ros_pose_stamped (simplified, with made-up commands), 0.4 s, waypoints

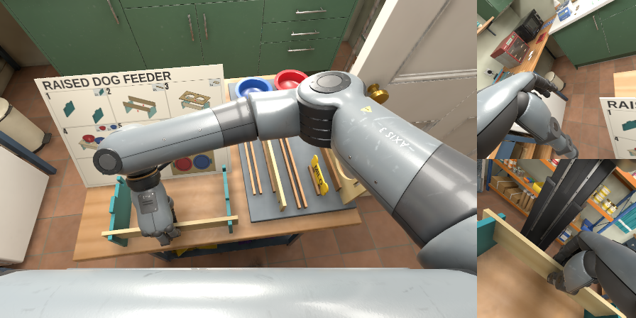R 255 154 68, -6 -5 -100, -98 -20 7, 5, tips 18 36 123, 24 58 125, 6 57 125, -13 38 60. L 468 500 333, 0 0 -100, -71 -70 0, 96, tips 17 13 122, 29 -106 123, 6 -107 125, -18 -107 121. Base. Head 0 60. Camera 117 0 625, 50 0 -86, 0 -100 0
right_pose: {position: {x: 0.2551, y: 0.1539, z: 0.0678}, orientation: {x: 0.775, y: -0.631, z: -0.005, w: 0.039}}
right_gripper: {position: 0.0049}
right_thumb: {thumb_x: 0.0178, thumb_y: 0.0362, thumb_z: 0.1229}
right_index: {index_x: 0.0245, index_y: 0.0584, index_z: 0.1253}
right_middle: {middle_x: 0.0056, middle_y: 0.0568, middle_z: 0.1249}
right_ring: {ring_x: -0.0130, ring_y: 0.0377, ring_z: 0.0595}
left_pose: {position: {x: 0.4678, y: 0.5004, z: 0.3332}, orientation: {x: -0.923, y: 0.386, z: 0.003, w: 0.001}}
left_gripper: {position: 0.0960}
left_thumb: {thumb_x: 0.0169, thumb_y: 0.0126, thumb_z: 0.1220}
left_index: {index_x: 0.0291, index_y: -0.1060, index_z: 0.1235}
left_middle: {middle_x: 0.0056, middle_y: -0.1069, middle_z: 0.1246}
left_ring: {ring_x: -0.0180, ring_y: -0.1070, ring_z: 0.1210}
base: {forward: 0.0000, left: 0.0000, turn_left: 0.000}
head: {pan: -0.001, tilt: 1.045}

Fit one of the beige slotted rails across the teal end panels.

right_pose: {position: {x: 0.2553, y: 0.1538, z: 0.0673}, orientation: {x: 0.775, y: -0.631, z: -0.005, w: 0.039}}
right_gripper: {position: 0.0139}
right_thumb: {thumb_x: 0.0178, thumb_y: 0.0299, thumb_z: 0.1224}
right_index: {index_x: 0.0251, index_y: 0.0655, index_z: 0.1246}
right_middle: {middle_x: 0.0056, middle_y: 0.0642, middle_z: 0.1242}
right_ring: {ring_x: -0.0131, ring_y: 0.0381, ring_z: 0.0610}
left_pose: {position: {x: 0.4680, y: 0.5005, z: 0.3331}, orientation: {x: -0.923, y: 0.386, z: 0.003, w: 0.001}}
